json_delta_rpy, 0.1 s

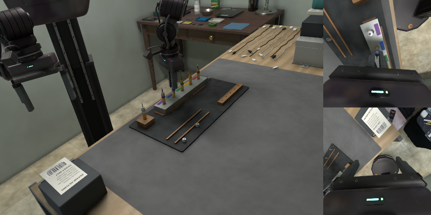R 460 -53 220, 16 7 -99, -16 -98 -10, 110. L 317 346 87, 0 -2 -100, -99 -13 0, 11. Base. Camera 1133 91 539, -82 20 -54, 31 94 -13

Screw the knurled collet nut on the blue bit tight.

{"left": {"position": {"x": -0.1, "y": -2.4, "z": 0.5}, "rotation": {"roll": 0.1, "pitch": -0.1, "yaw": 2.0}, "grip": 0.01}}
